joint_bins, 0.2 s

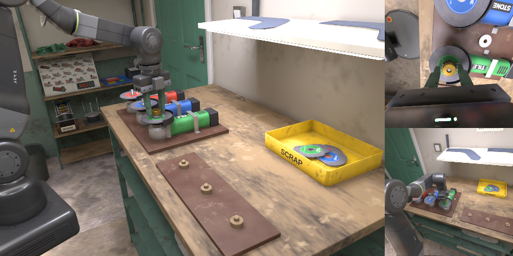R joints 7 24 86 0 70 88, 500 -119 122, 0 0 -100, 100 -8 0, 41. Torso joints 360. Base. Camera -54 -884 474, 62 67 -42, 71 -70 -7

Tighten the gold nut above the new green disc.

128 128 127 128 128 39 96 128 128 128 128
